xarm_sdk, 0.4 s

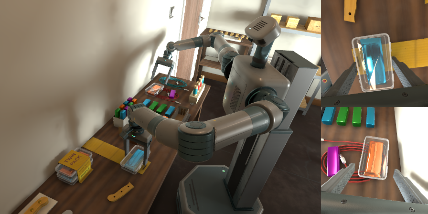R 450 -545 67, 31 49 -81, 84 -54 0, 104. L 600 193 37, 0 1 -100, 87 -49 0, 89. Camera 604 943 833, -10 -83 -56, -99 7 8
right.set_servo_cartesian([450.0, -544.5, 67.1, -179.8, -35.4, 57.3])
right.set_gripper_position(691)
left.set_servo_cartesian([600.5, 193.0, 37.0, -179.8, -0.2, 60.4])
left.set_gripper_position(589)

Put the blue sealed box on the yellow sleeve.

right.set_servo_cartesian([449.0, -544.1, 64.3, -180.0, -35.3, 57.4])
left.set_servo_cartesian([600.1, 193.0, 37.7, -179.8, -0.2, 60.4])
left.set_gripper_position(571)
